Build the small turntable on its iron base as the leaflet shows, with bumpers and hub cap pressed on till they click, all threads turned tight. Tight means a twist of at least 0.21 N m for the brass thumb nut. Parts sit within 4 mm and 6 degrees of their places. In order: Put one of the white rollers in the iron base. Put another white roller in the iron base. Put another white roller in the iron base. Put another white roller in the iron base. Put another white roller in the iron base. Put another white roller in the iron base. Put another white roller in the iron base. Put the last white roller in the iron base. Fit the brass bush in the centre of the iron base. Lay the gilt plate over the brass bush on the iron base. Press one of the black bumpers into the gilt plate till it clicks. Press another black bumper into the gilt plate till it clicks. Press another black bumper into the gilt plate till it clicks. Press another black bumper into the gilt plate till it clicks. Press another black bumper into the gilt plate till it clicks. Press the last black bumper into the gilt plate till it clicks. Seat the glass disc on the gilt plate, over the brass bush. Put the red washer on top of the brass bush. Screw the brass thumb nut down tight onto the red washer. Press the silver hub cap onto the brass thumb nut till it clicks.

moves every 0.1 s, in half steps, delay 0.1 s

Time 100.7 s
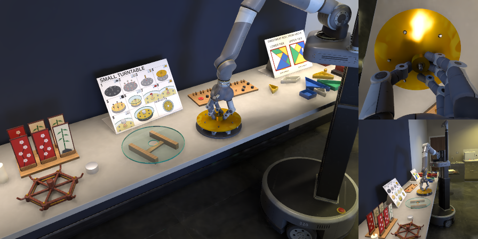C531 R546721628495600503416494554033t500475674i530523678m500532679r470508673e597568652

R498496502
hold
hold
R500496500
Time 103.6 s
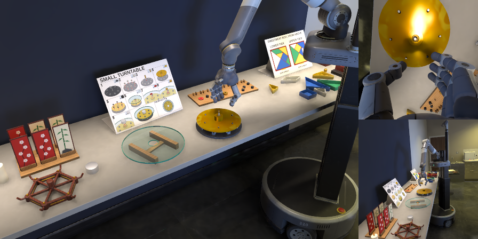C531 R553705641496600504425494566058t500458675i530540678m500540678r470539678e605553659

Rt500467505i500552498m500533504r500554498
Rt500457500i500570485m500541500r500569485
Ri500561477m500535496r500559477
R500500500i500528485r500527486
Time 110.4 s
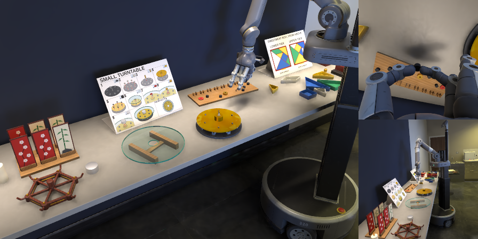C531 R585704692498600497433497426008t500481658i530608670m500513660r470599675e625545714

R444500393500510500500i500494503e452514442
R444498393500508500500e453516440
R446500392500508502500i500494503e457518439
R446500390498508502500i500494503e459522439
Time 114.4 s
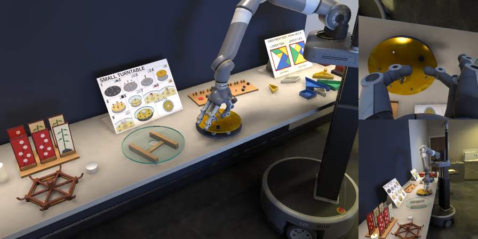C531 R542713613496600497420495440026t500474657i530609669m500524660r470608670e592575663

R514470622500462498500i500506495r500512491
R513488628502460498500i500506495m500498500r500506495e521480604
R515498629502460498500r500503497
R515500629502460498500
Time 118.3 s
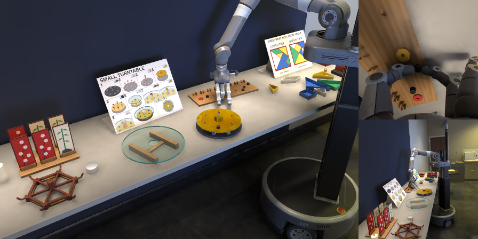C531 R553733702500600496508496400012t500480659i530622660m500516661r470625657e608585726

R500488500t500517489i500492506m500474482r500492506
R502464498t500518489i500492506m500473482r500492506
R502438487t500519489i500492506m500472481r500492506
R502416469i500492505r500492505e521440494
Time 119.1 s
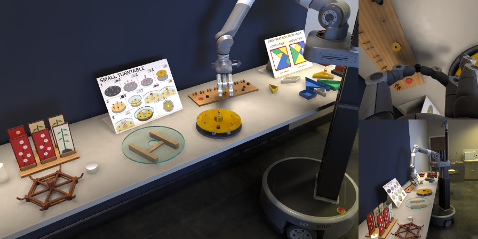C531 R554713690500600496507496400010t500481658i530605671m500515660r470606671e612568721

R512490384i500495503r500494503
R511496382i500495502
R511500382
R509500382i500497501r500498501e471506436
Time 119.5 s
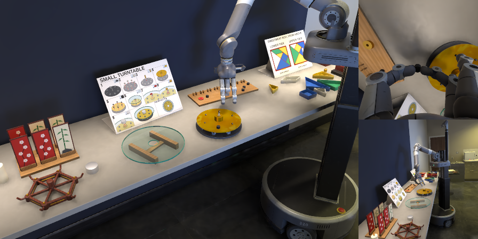C531 R556709665500600497506497400010t500481658i530599675m500515660r470597675e605564707

R510500384i500497501r500497501
R510502384
R510506386
R511512392498500500500
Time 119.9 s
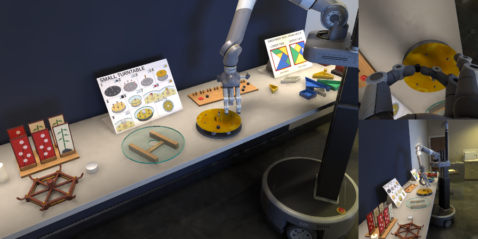C531 R558710639501600497506497400010t500481658i530595676m500515660r470594676e599566691

R509520411
R507528431
R503532455
R502534479e486530482
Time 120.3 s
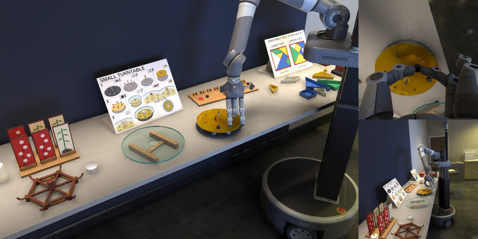C531 R560714618501600496506496400010t500481658i530595676m500515660r470594677e594571677

R499526496e491522496
R500512502e496508501
Re500500502
hold
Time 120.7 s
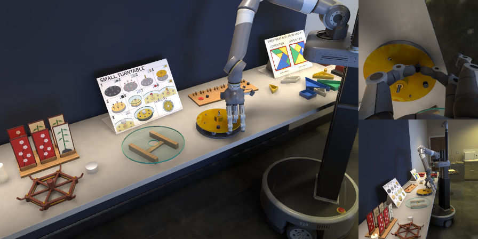C531 R560720616501600496506496400010t500481658i530594676m500515660r470594676e592576674

hold
R499508496500504502500
R499518494500506502500
R499520494
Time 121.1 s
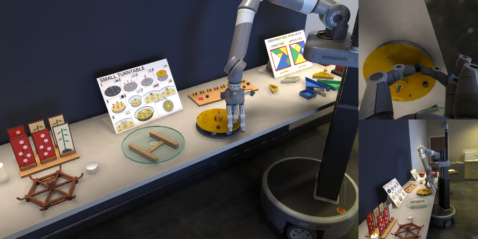C531 R560720615500600496505496400010t500481658i530594676m500515660r470594676e592576673

R498518498
R500516502
R500516502
R502518500
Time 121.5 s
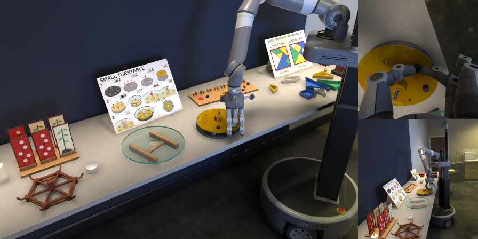C531 R560724615500600496504496400010t500481658i530594676m500515660r470594676e591579672

R502524502
hold
R503522504
hold
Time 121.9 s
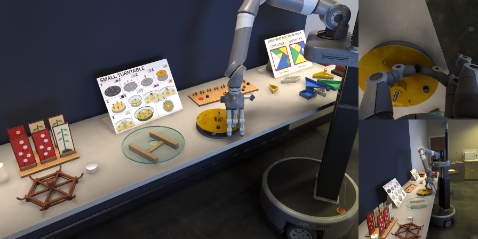C531 R560725615499600496504496400010t500481657i530594676m500515659r470594676e591579671

hold
R502510502t500509495m500484492
R502500502502498498500t500500501m500499500
R502498502t500498500m500501500
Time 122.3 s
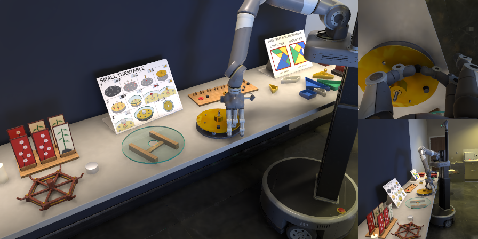C531 R560725615499600496504496400010t500481657i530594676m500515659r470594676e591579671

R502494502500502500500t500497500m500503500
R501474506t500496500m500503500
R495452517t500494500i500509496m500507500r500509496
R483448556i500519490r500519490e515466556
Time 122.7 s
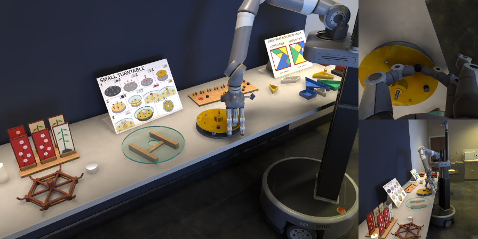C531 R560723615500600496503496400016t500478657i530594676m500518659r470594676e592577672

R470460598500502500500i500520489r500523486
R462474620500508500500i500516489r500518487
R461484624500512500500i500511491m500501501r500511491
R463490623500516502500i500505496r500507494
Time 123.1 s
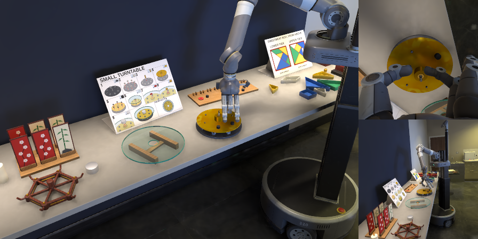C531 R554713634499600496501496400026t500474657i530616664m500524659r470616664e596570687

R462494626501522504500i500510491r500505496
R462498626501524506500i500509492
R461500624501526506500i500505496e523506565
R461500624501526506500i500505496
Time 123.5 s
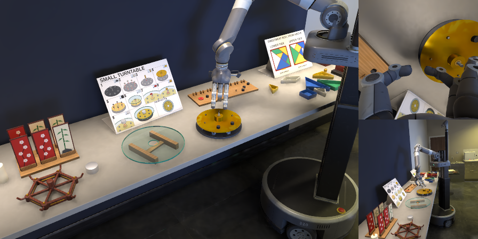C531 R546712661496600497486496401027t500473657i530621660m500524660r470624657e601568702

R461504624501526506500i500502498
R462512620503526505500
R465522611503524504500i500501499
R472534587503518504500
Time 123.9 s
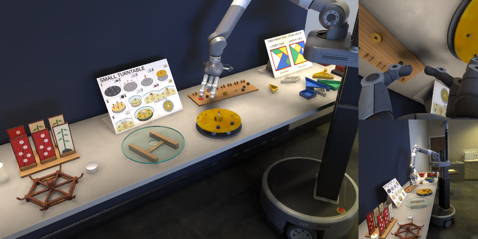C531 R538713688491600499466496406027t500473657i530623659m500524660r470625657e606571714

R480544565501514504500i500503497
R490544533
R496538511502502502500
R500522500
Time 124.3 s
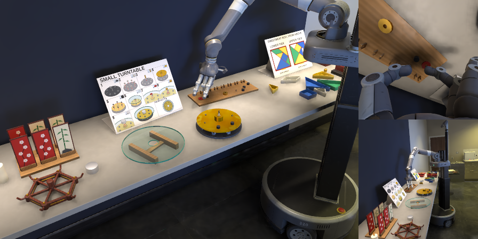C531 R533722703490599500456496410027t500473657i530623659m500524660r470624657e605580720

hold
hold
R500500500
R500504500
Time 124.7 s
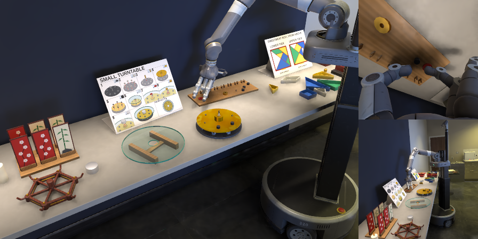C531 R533724703489599501456496410027t500473657i530622659m500524660r470624657e604582719

R500516500
R500528502
R500532502498500500500
R500528500
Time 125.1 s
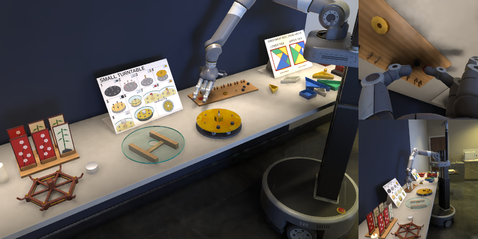C531 R533728704490599501456497410027t500473657i530622659m500524660r470624657e603584718

R502522500
R500514500
hold
hold
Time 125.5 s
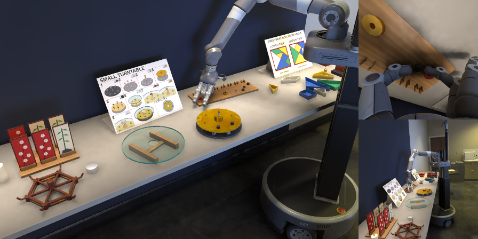C531 R533733704489599500456496410027t500473657i530622659m500524660r470624657e602588719

hold
Rt500505501i500503497m500495500
hold
Rm500495499
Rt500504500i500503497m500495500
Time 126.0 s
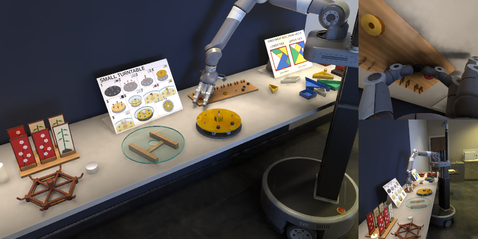C531 R533733704489599500456496410020t500477658i530622660m500520660r470624657e602588719

Rm500495500
Rt500503499m500495500
Rt500499499m500499499
Rt500506496i500502498m500489494r500497503
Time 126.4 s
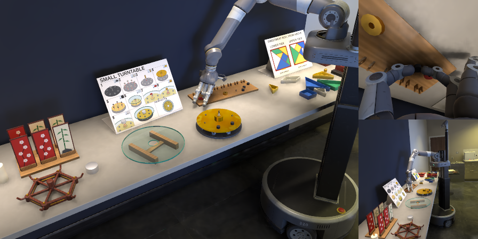C531 R533733704489599500456496410014t500479658i530621660m500516661r470624657e602588719

Rt500513492i500498501m500479486r500493506
Rt500518489i500495504m500473481r500493506
R500486500i500494505m500475483r500492506
R500458498t500519489i500495504m500473482r500492506e511472506
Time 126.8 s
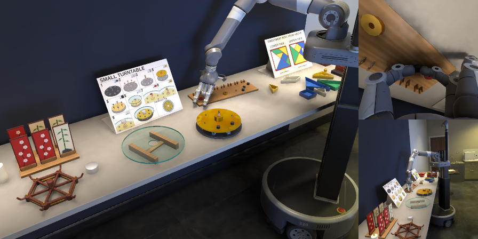C531 R533733704489599500456496410011t500480657i530614666m500514659r470618663e602588719

R499430484500498500500i500496503r500492506e516448501
R498410458500496500500r500492505e516432487
R493414426500494500500i500498501m500472481r500492505
R492438396500492498500i500498501r500493504
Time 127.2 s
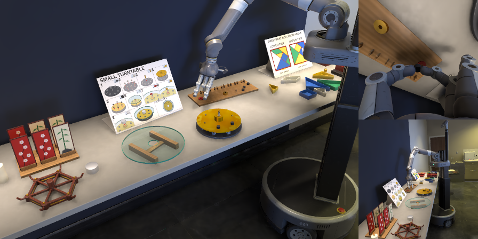C531 R533717697488599500458495409010t500481658i530609669m500515659r470608670e605578718

R490464378500492498500r500493504
R489484372502492500500i500496502r500494503
R489494372502490500500
R490498369500490498500i500495503r500496502e471514434
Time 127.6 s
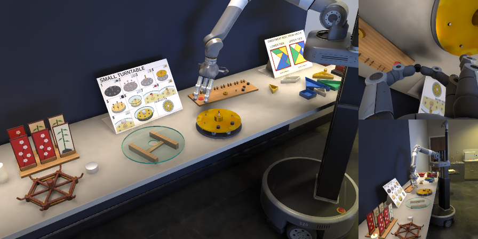C531 R530710671489599500464496407010t500481658i530606671m500515659r470600674e601570704

R490500369498490500500i500495503r500496502
R489500372498490500500
R489502372500490500500
R492510375500492500500
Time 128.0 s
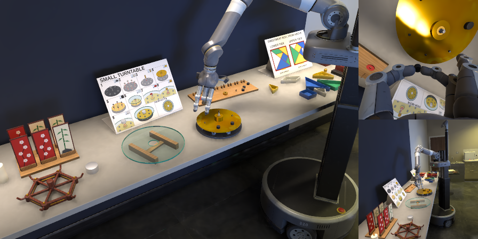C531 R528710642490599499471496404010t500481658i530601674m500515659r470596676e595574688

R491518392500492502500
R493528414498494502500
R495534444498496500500e485544466
R499538474
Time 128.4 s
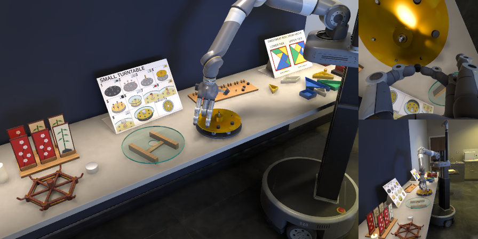C531 R526715620490599499476496403010t500481658i530600675m500515659r470596676e590581672

R499528494
R500512500
hold
hold
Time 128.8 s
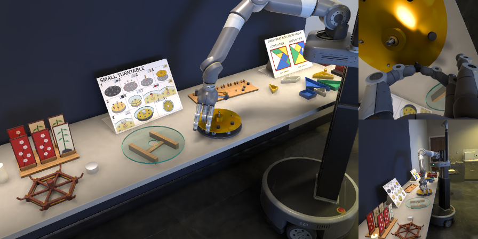C531 R526719618490599498477496403010t500481658i530600675m500515659r470596676e589587670

hold
R499510504500502502500
R497518507500504502500
R498520502500504500500
